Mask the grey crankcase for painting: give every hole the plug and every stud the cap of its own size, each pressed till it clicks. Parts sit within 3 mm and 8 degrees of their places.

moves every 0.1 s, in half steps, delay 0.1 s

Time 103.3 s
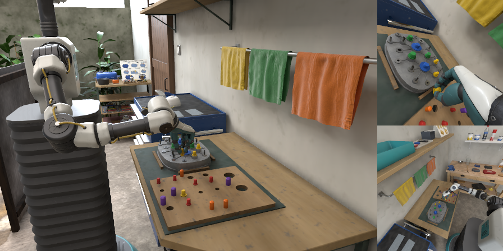C518 R486606502505600505566493575005t516536624i524556625m506556625r491540558l479540553e399570449

R456490603500496500500r499501499l500501499
R458492605
R456498606501498501500
R458504602500496500500t499511496r500501499l500501499
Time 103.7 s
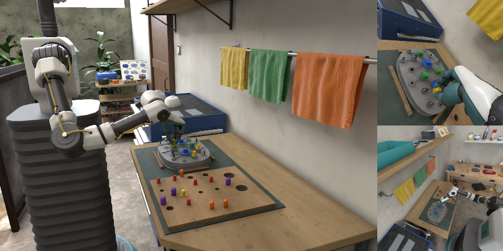C518 R477605523505600505564493576005t516536624i524556625m506556625r490541557l478541552e399579459

R461508593
R466510579500498500500
R473512564501498501500
R482512544
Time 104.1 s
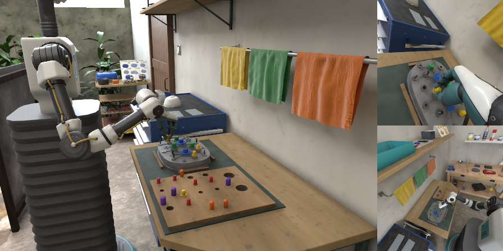C518 R469607542505600505563493577005t515536624i524556625m506556625r490542556l478542551e396591476

R487508527500498500500
R493506513
R497504506
R500504503
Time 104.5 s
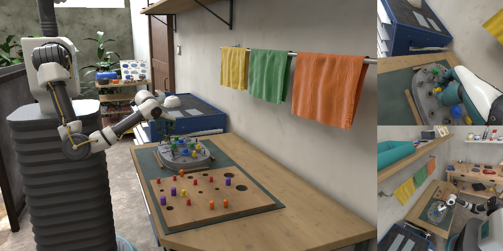C518 R467610546504600505562493578005t515536624i524556625m506556625r490542556l478542551e394595484

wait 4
R499498501
hold
R500498503
hold
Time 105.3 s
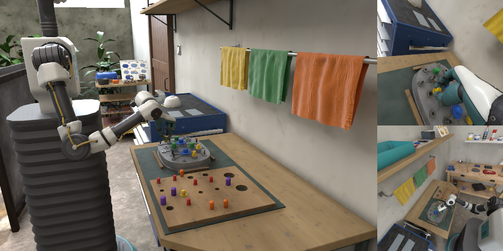C518 R467610546504600505562493578005t515536624i524556625m506556625r490542556l478542551e393595484

hold
hold
R499510501
R499522501
R497526500
